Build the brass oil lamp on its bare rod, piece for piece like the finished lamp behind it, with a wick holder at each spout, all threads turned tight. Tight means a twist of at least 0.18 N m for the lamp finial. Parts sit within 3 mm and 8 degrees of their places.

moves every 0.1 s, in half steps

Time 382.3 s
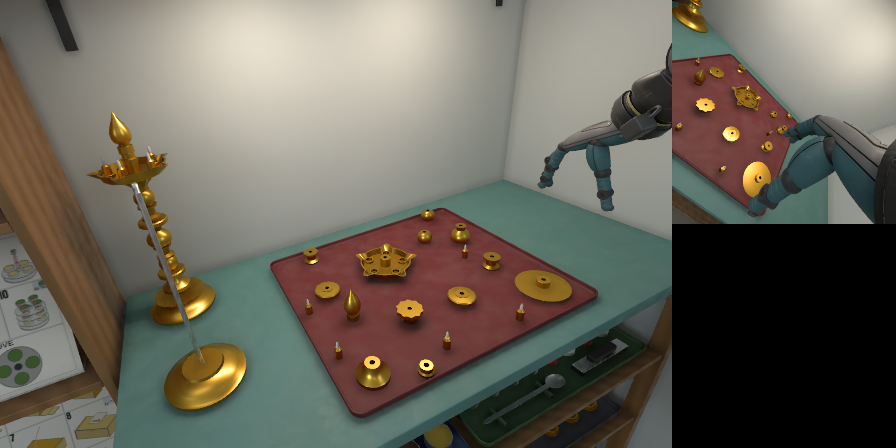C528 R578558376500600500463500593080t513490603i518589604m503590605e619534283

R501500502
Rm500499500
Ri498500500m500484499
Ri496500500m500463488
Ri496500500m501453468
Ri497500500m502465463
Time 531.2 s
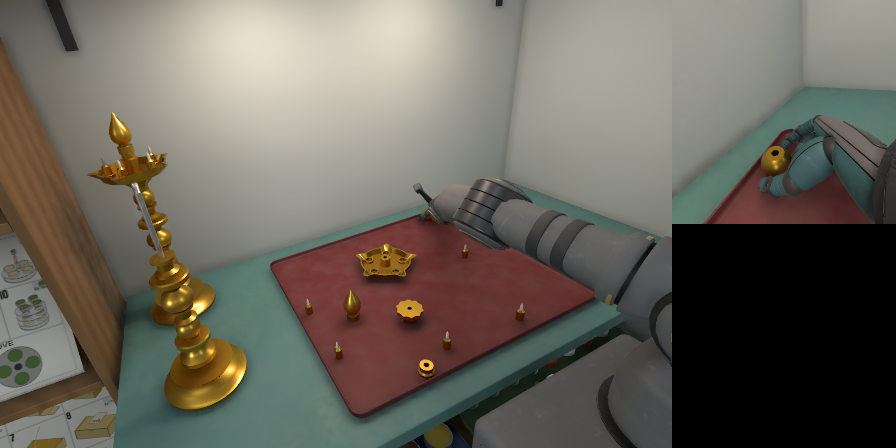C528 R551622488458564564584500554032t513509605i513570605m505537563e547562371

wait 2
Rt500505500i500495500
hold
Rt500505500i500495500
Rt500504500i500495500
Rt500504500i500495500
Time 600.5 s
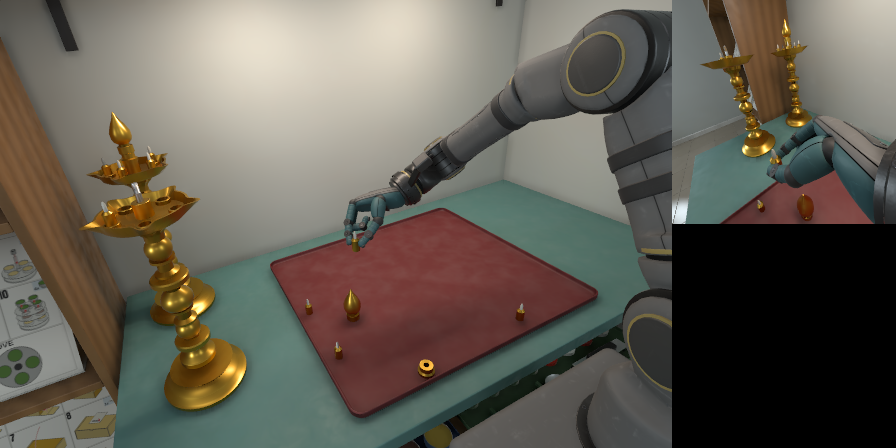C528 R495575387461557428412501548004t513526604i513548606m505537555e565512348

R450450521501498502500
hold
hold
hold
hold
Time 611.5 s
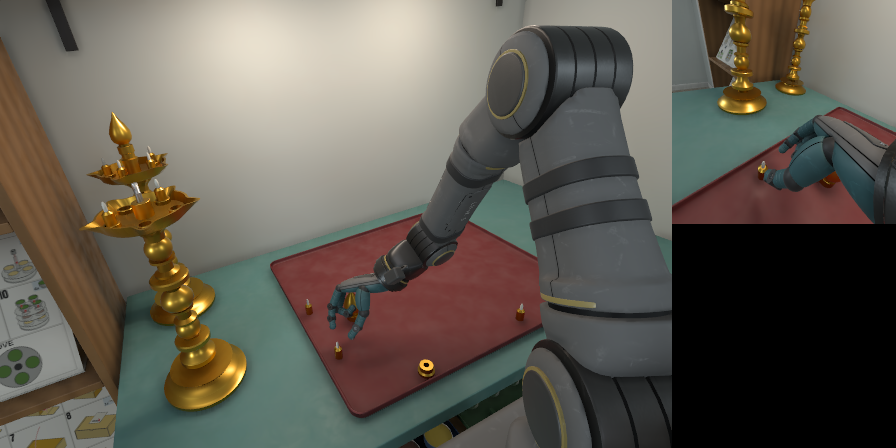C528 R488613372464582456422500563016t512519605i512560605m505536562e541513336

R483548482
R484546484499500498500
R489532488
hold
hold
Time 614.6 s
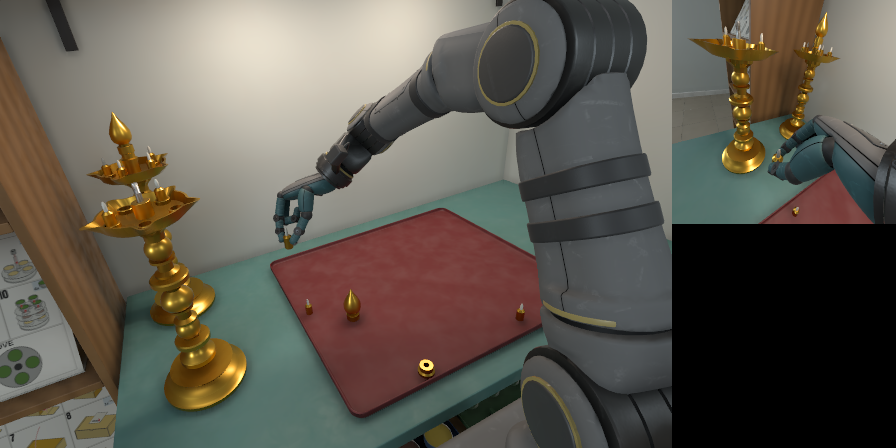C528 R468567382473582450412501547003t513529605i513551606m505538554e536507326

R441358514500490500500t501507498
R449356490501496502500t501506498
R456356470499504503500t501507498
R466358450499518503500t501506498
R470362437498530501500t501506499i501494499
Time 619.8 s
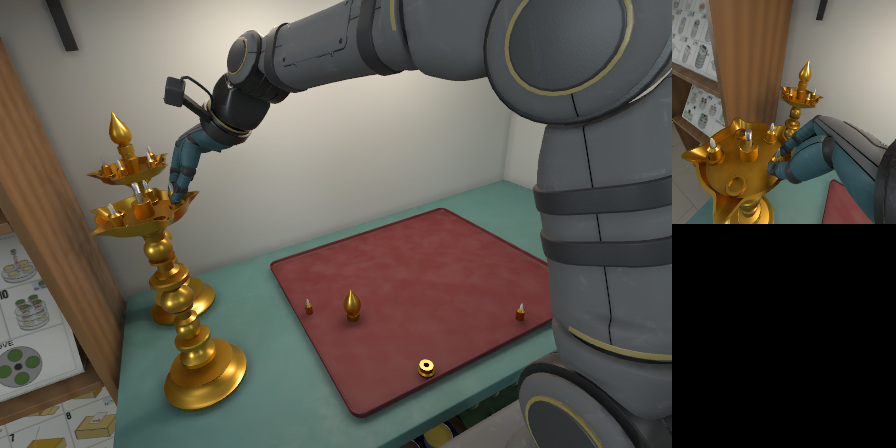C528 R435542369454582466441500581002t513529605i513551606m505537556e531502312

R482500521500452500500m500501498
R481500520500454500500t500508498
R480500518498454501500
R479500516498456501500
R480500513498460501500
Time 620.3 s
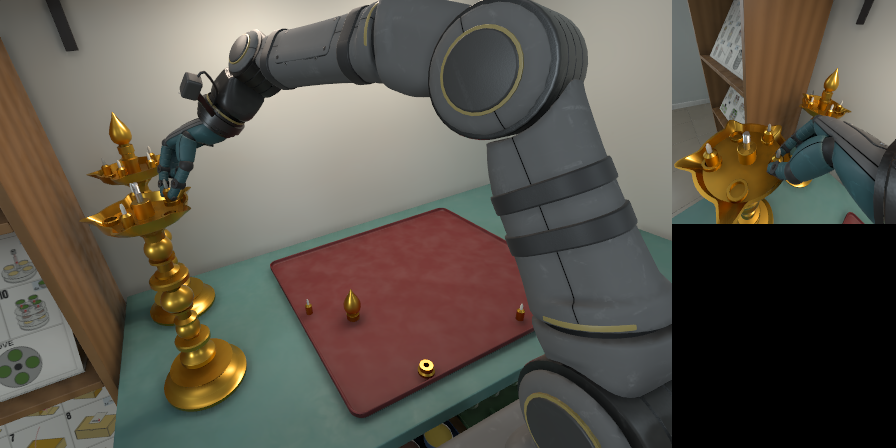C528 R432542372467582454419500559003t513528605i513550606m505538554e526508325

R481500511501464502500
R484500509501468502500t500507498i500494498
R485500506501472502500i500495498m500499501
R491500505500480500500t500506499
hold
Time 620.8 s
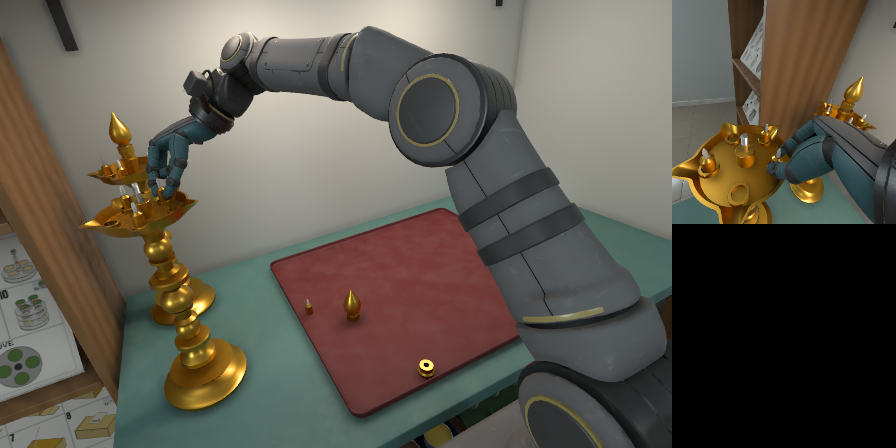C528 R429542374476582448409500542003t513528605i513551605m505537555e519517335

Rt500506498i500496499m500500501
hold
hold
hold
Rt500504499i500496499m500500501
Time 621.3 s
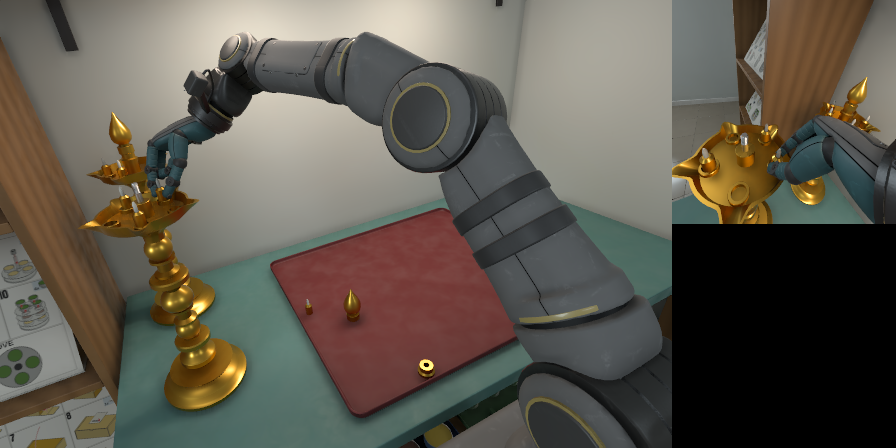C528 R429542374478582448408500539003t513528605i513551605m506537556e519518335

Rt500501500i500499500
Rt500499500i500501500m500500499
Rt500499500i500501500m500500499
Rt500498500i500502500
Rt500498500i500503500
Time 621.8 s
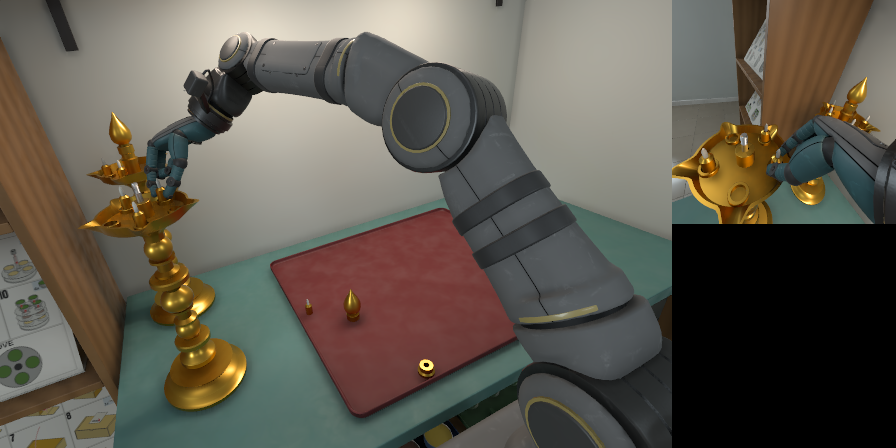C528 R429542374478582448408500539006t513526605i513552606m506537556e519518335

Rt500494500i500506500m500500501
Rt500493500i500507500m500500502
hold
Ri500502500m500500502
Rm500500505
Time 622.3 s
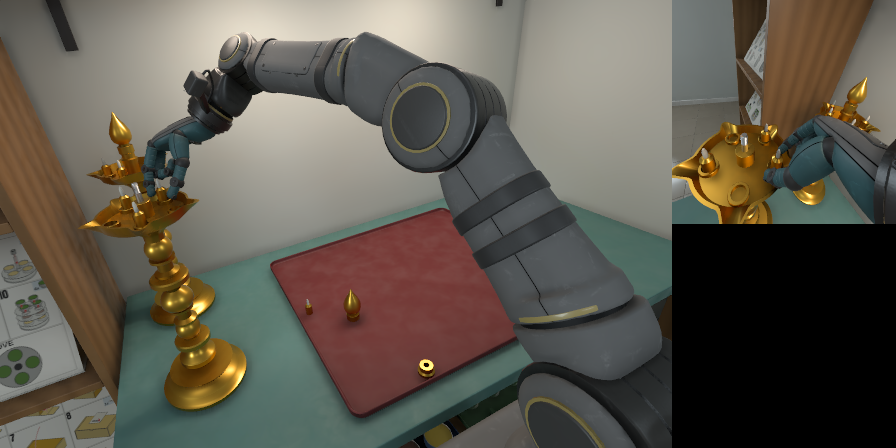C528 R429542374478582448408500539016t513519605i513559606m506537558e519518335

Ri499501500
Rt499500500
hold
R501500502
hold
R502496504i500502500
R505478513498500501500
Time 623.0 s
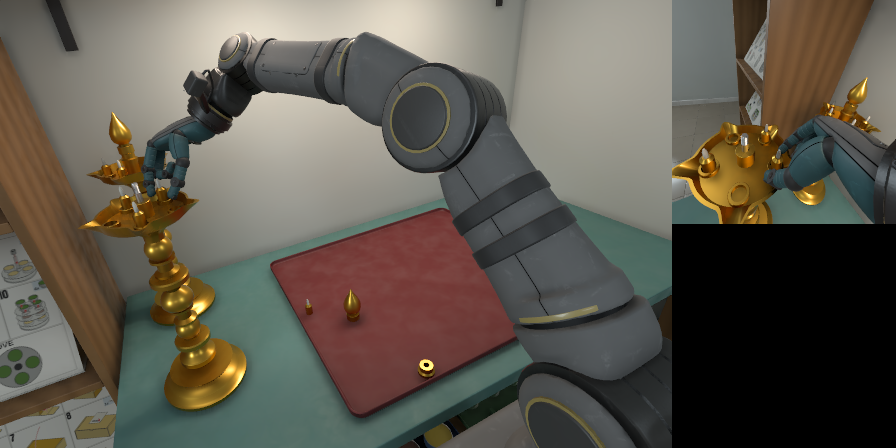C528 R429542374478582448408500539016t512519605i513559605m506537562e519518335

R513458523496502502500
R525452532493504504500
R537460534489506506500i500499500
R549488530488506507500
R550514520488506507500
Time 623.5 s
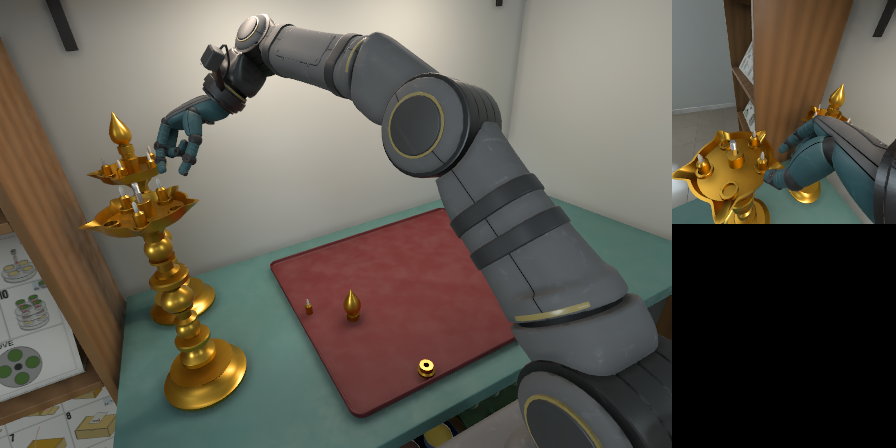C528 R434535379474579444409499542017t512519605i513560605m506537562e519520338

R541522512
hold
R510508501
hold
hold
hold
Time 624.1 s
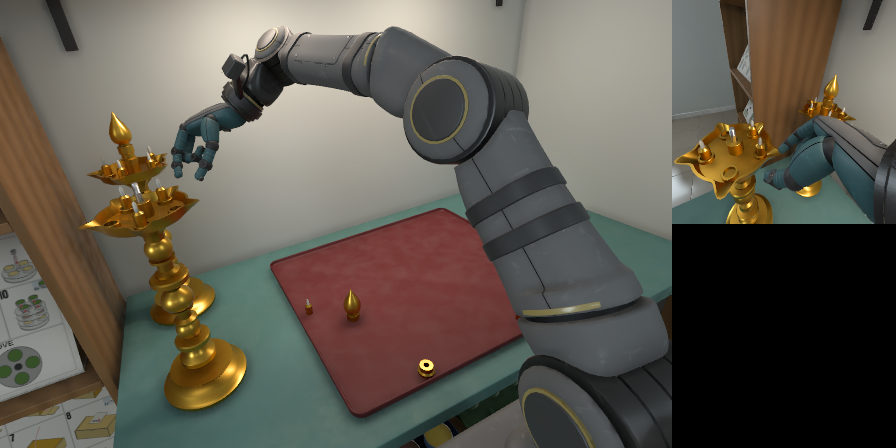C528 R438538380472577442410499543017t512519605i513560605m506537562e524518337

B500499500
B500492500
B500478500
B500461500
B500448501
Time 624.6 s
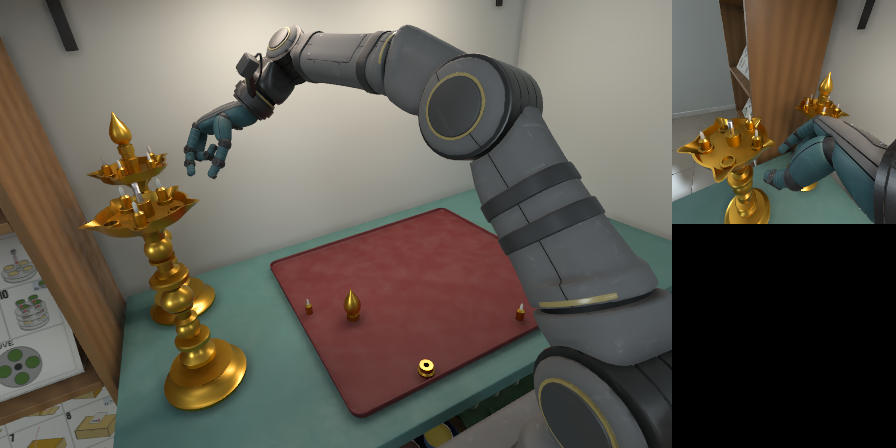C528 R444538383472577442410499543017t512519605i513560605m506537562e531518341

B499442501
B499442501
B499447500
B500456500
B500471500
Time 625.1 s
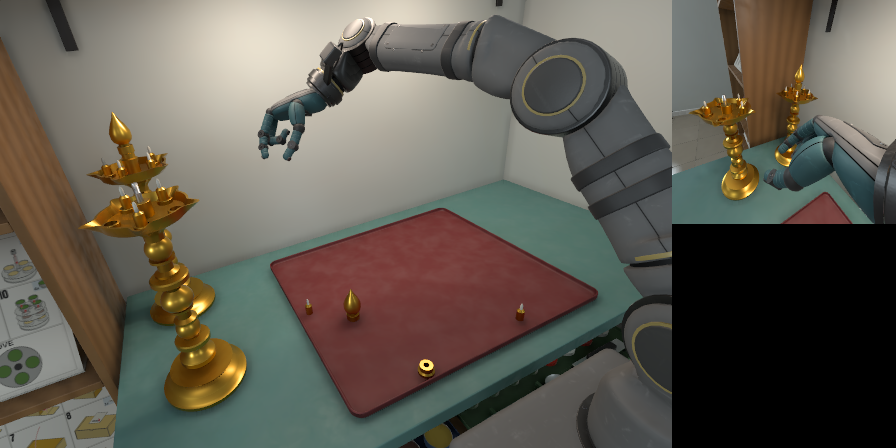C528 R470538395472577442410499543017t512519605i513560605m506537562e556518352

B500487500
hold
hold
hold
hold
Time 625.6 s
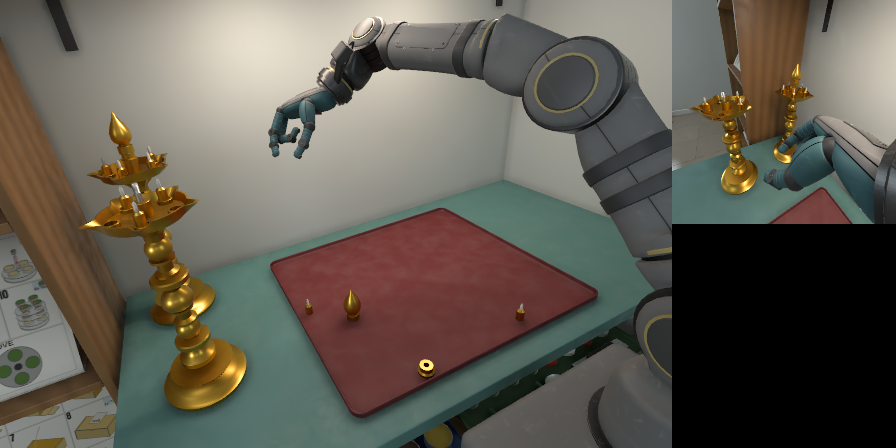C528 R472538396472577442410499543017t512519605i513560605m506537562e559518354

R505524504
R504552507
R508588514
R510614518
R513632523500504500500
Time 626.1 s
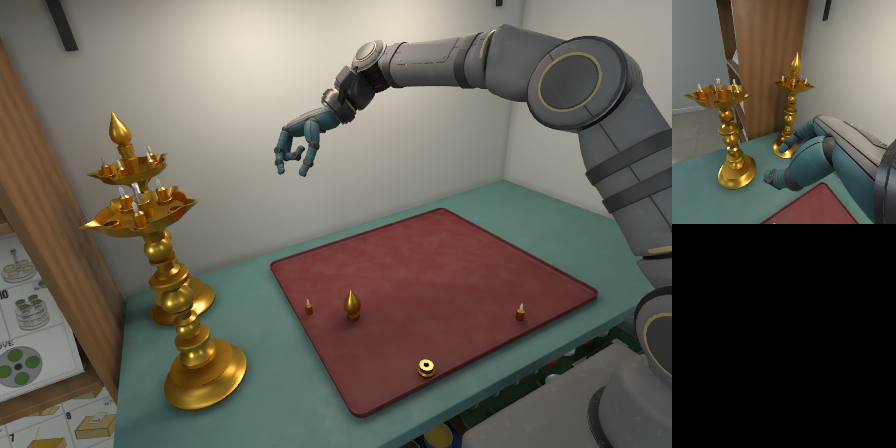C528 R473549397472577442410499543017t512519605i513560605m506537562e560518355

R513642523500506500500
R512646525500512500500
R510646526500514500500
R507646526500520500500
R504644520499524498500
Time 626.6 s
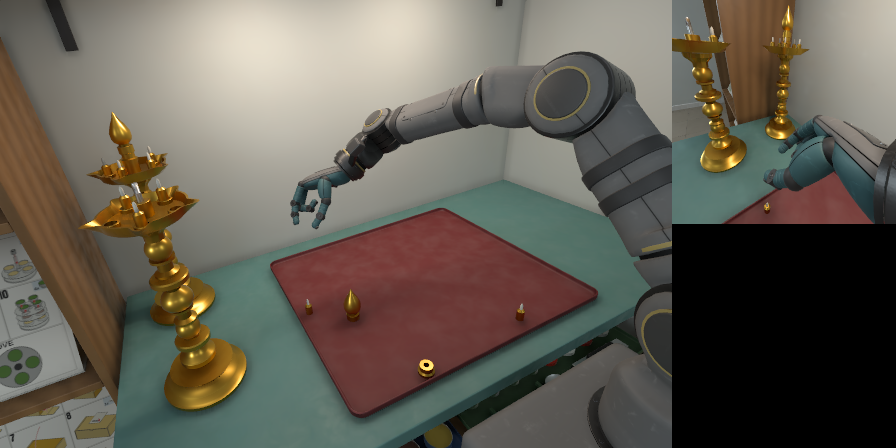C528 R475576402468576444413499549017t512519605i513560605m506537562e562523360

R502638512499526498500
R500630504501528497500
R498624496502530499500
R496618493502528499500
R495602491502522499500
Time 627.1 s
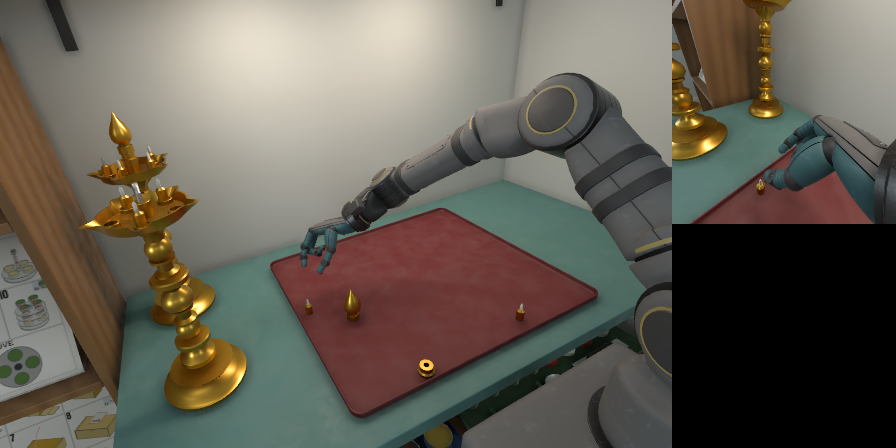C528 R474600404460576450422500562017t512519605i513560605m506537562e564529365

R495582491
R497552495
hold
hold
R502502499
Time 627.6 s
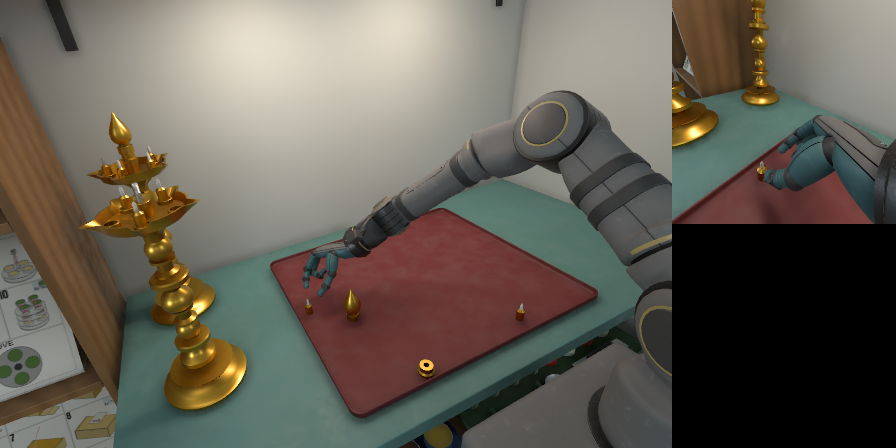C528 R473613403456577453427500568017t512519605i513560605m506537562e565534368

hold
hold
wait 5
R492518493498500501500
R484534484
R479546478498502501500
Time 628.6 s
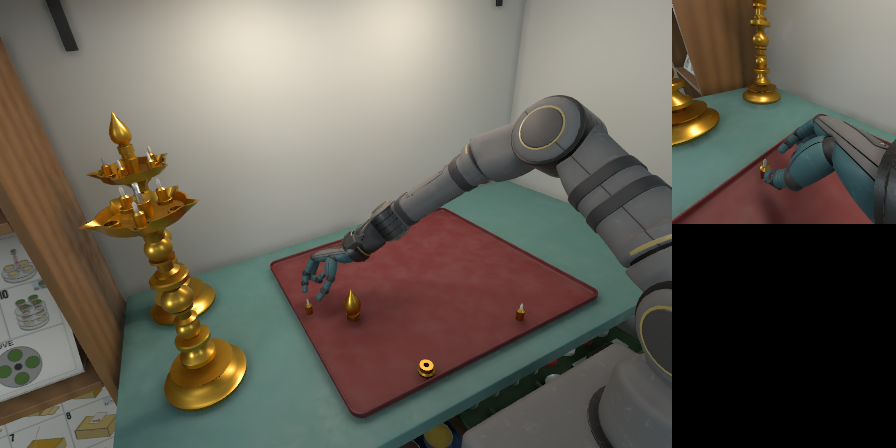C528 R472616401456576453427500568017t512519605i513560605m506537562e564535369

R481546478
R487532484
R493518492
hold
hold
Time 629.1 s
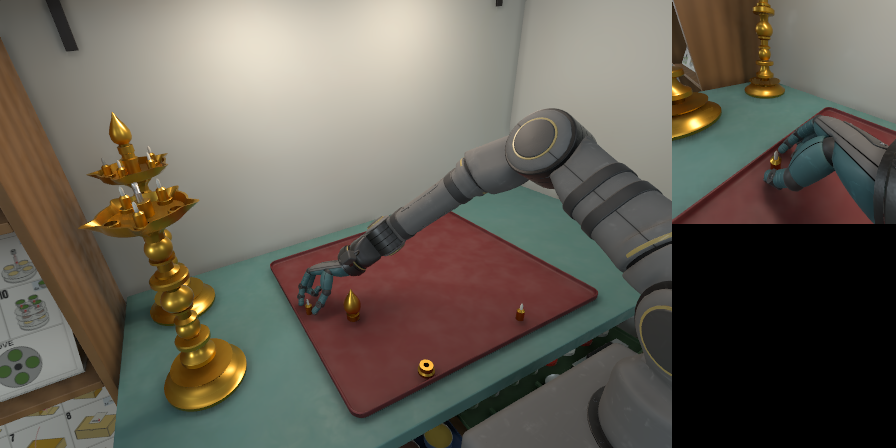C528 R470621399456576453427500569017t512519605i513560605m506537562e564540371

hold
Rt500504500i500497500
Rt500507500i500495500
Ri500495500
Rt500506500i500494500
Rt500506500i500494500
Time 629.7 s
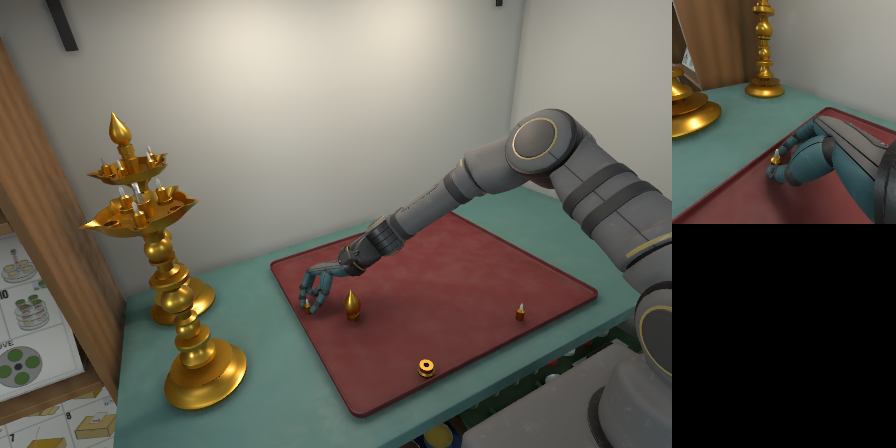C528 R470621399456576453427500569007t512526605i513554606m506537562e564540371

Rt500506500i500494500
hold
Rt501505498i501495498
R500496500t501508497i501492497m500500497
R498474501
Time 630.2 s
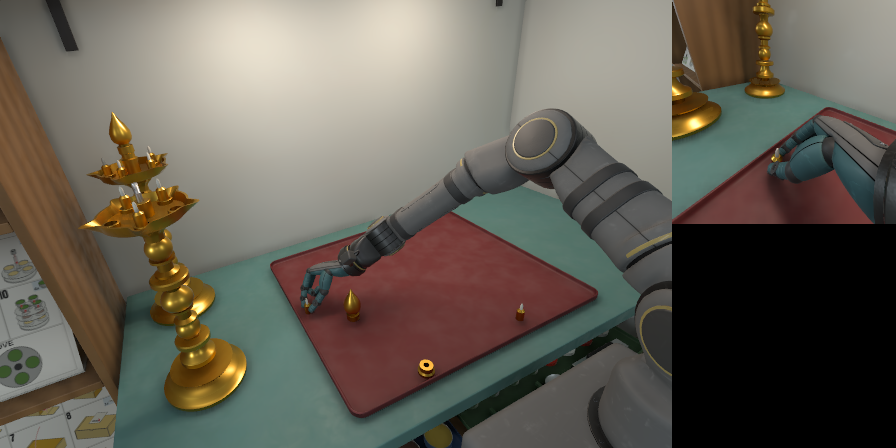C528 R470621399456576453427500569003t513528605i513551605m506537562e564540371

R497446504t500510497i501491498
R487410509500504500500m500500497
R477386517500508500500
R464370526500512500500
R454364532500516500500t502509498m500500497
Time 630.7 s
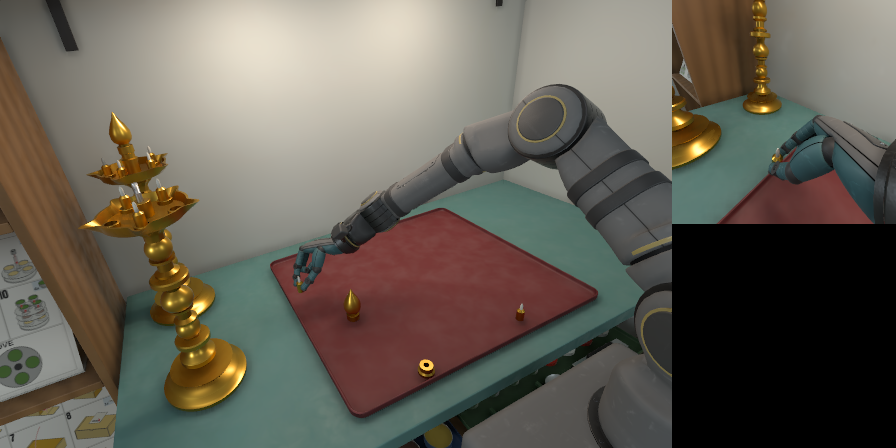C528 R467606401454576454430500571002t512529605i513551606m506537557e561530365

R449360535500518500500
R445358537500522500500
R446356534500522500500
R449354528500524500500
R454354512501524502500
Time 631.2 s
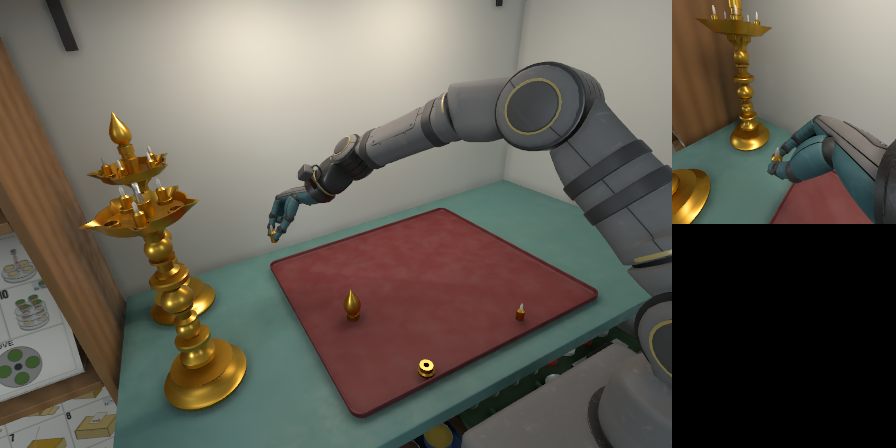C528 R457579408449576461439501580002t513529605i513551606m506537555e552522355

R459352493501526502500
R468354467501528502500
R477360442500528500500
R490372419500528500500
R500384400500528500500
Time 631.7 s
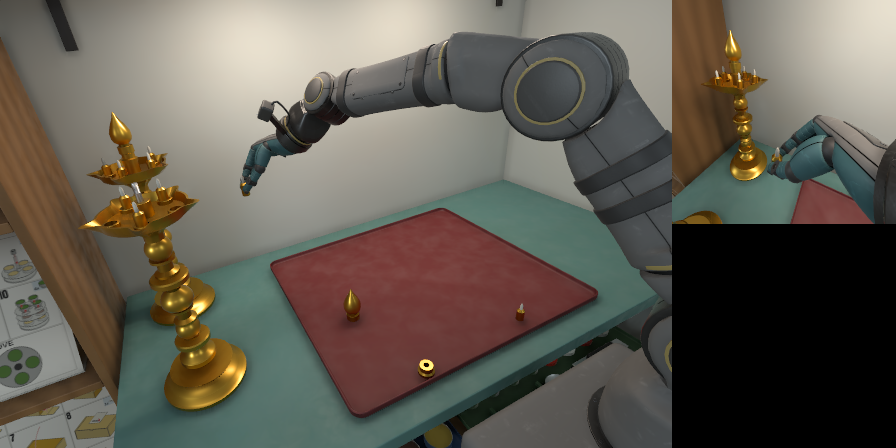C528 R450552402443576470454500589002t513529605i513551606m506537555e548513341

R509394388500528500500
R511400382500528500500
R505412385500526500500
R493428392500524500500
R476452406500520500500
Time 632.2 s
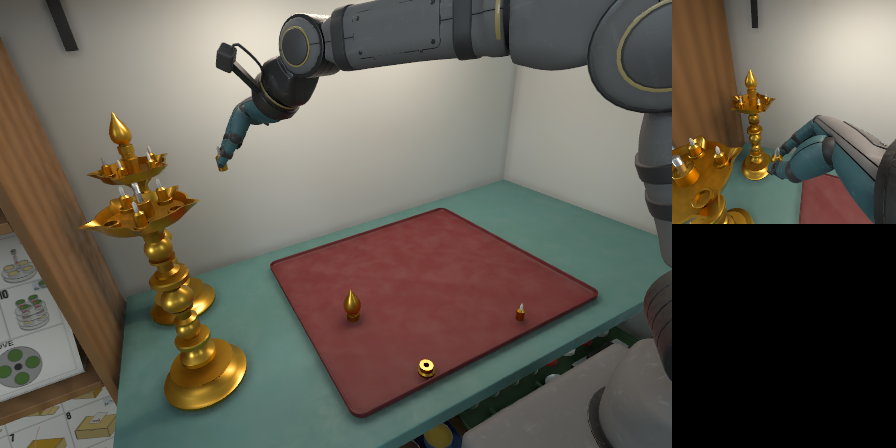C528 R450534381438576481470500596002t513529605i513551606m506537555e555504323

R462472418500518500500
R448490430500514500500
R444504440500512500500
R451520452
R462536464
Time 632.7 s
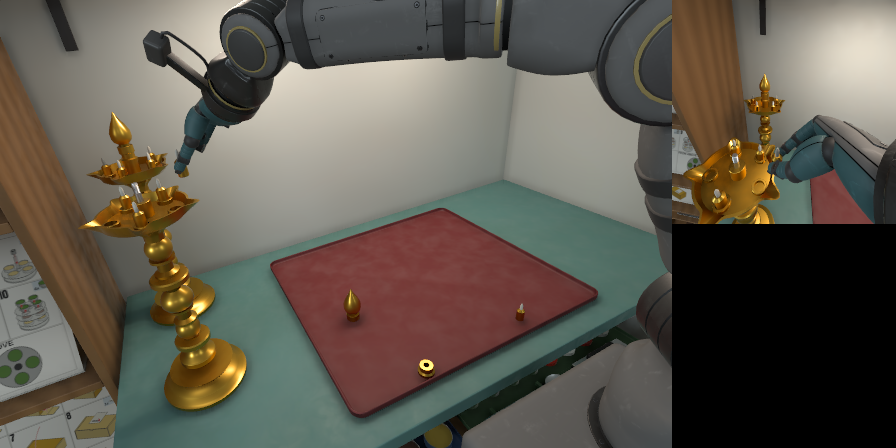C528 R442531368437577487479500598002t513529605i513551606m506537555e550505318

R477546479
R487548489
R494536497
R499522498
R501508502t500509497m500500499
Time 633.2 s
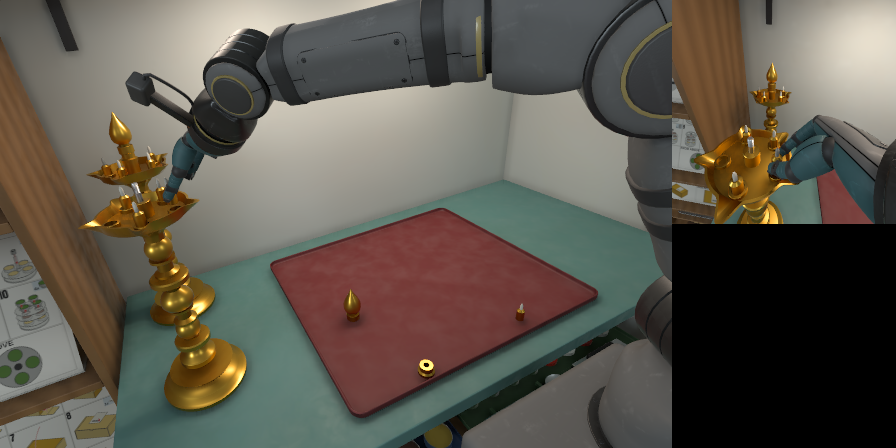C528 R437539364437577488480500598002t513529605i513551606m506537555e548506317

hold
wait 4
R504498503
hold
hold
hold
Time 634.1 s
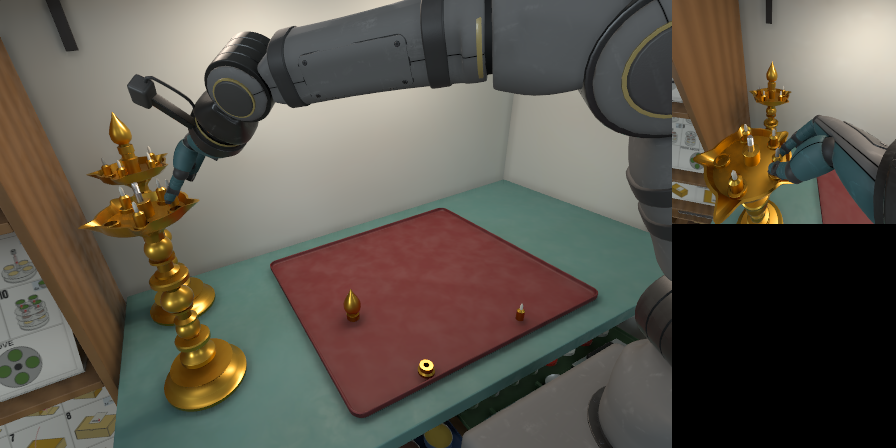C528 R437539364437577487480500598002t512529605i513551606m506537554e548506317

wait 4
R503500501
R503504501
R504506500
R503508501
R503506501
R501506502
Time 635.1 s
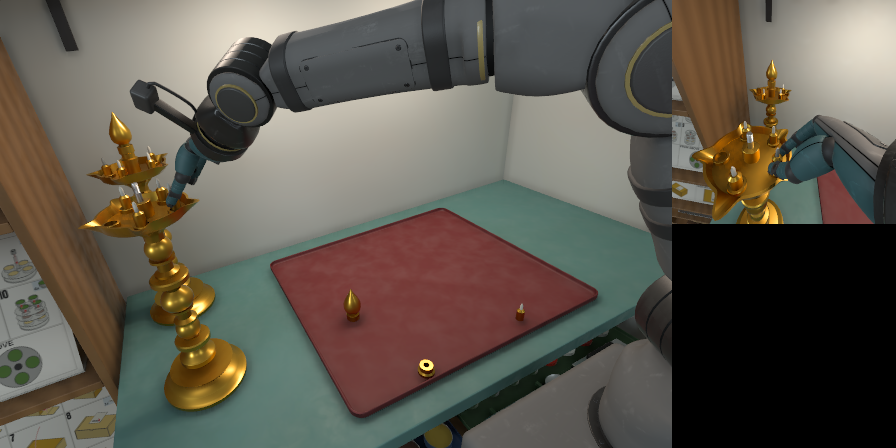C528 R438541364437577488480500598002t512529605i513551606m506537554e548506317

R501506502
R501508502
R503508501
hold
hold
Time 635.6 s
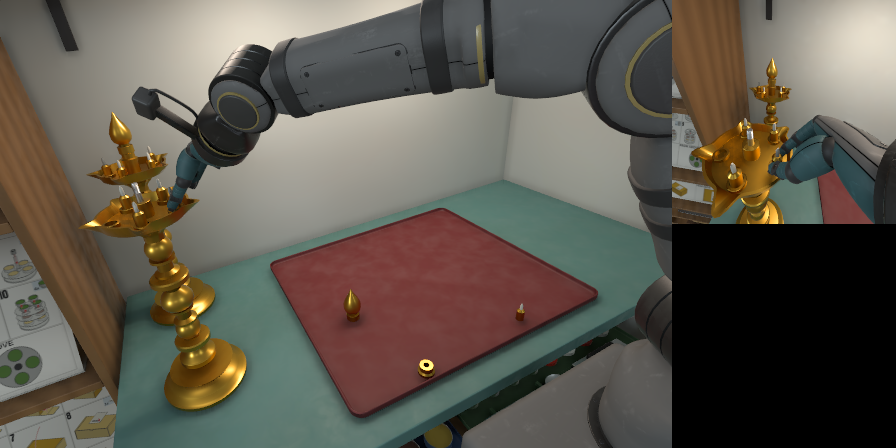C528 R438542364437577488480500598002t512529605i513551606m506537554e548506317

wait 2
Rt500504499i501495499
Rt500499500i500499500
Ri500501500
Rt500499500i500502500
Rt500498500i500502500
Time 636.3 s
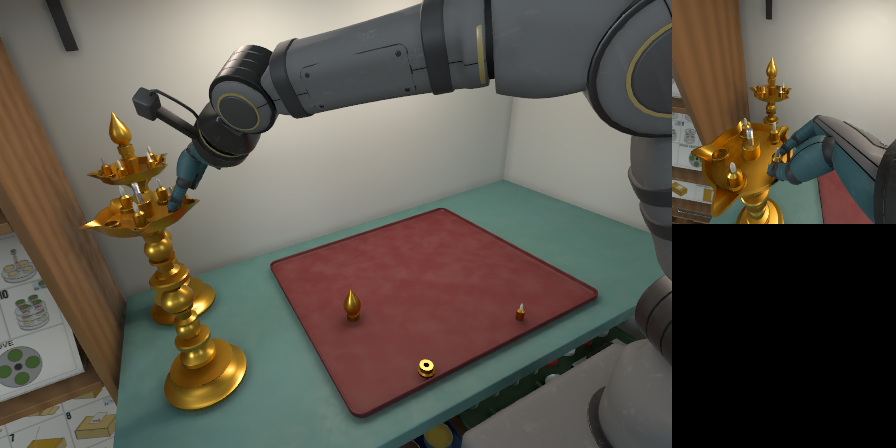C528 R438542364437577487480500598005t512527605i513553606m506537554e548506317

Rt500497500i499503500
Rt500493499i499507499m500499502
Rt500492499i500507499m500499504
Ri500505499
Rt500496500i500502500m499500505
